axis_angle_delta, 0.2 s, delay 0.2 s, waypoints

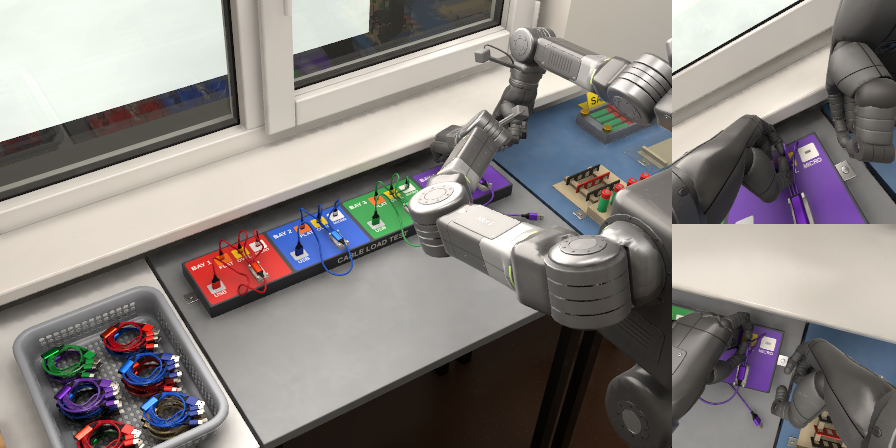R 601 -156 73, -66 42 -62, 63 -13 -76, 9, tips 18 30 106, 17 64 108, 6 43 74, -10 40 66, -21 39 59. L 651 -78 36, 10 -23 -97, -99 -4 -10, 0, tips 17 -37 106, 19 -53 108, 6 -45 63, -10 -43 56, -22 -42 51. Base. Camera -462 888 1160, 64 -38 -67, -51 -86 0

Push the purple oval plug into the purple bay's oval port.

right position: 0.1 0.0 0.0; gripper: 0.9; thumb: 0.0 0.0 0.0; index: 0.0 0.1 0.0; middle: 0.0 0.0 0.0; ring: 0.0 0.0 0.0; little: 0.0 0.0 0.0
left position: 0.0 0.4 -0.4; rotation: 0.78 0.26 -0.57 0.3; thumb: 0.2 -1.2 -0.6; index: 0.2 1.1 -0.7; middle: 0.0 0.0 0.0; ring: 0.0 0.0 0.0; little: 0.0 0.0 0.0
base: 0.0 0.0 0.1
